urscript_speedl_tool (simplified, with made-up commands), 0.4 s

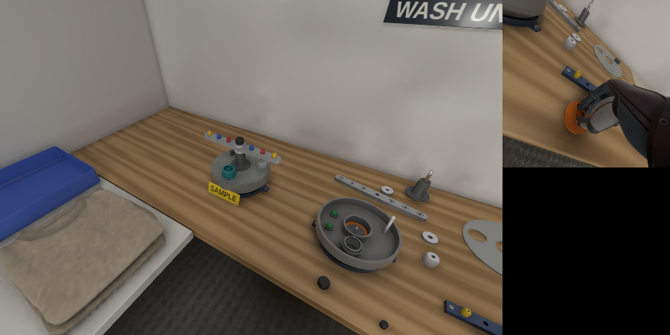R 431 520 86, 0 100 0, 66 0 75, 7, tips 13 27 104, 20 46 105, 5 47 105, -8 33 51, -18 33 46. Base. Camera 540, 0 63 78, 100 0 0

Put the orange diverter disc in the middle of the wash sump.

speedl(in_tool([0.100, 0.030, -0.123, 0.00, 0.00, 0.00]), a=5)
rq_move(255)
set_thumb([0.000, 0.000, 0.000])
set_index([0.000, 0.000, 0.000])
set_middle([0.000, 0.000, 0.000])
set_ring([0.000, 0.000, -0.004])
set_little([-0.002, -0.002, -0.003])
set_base([0.000, 0.000, 0.000])
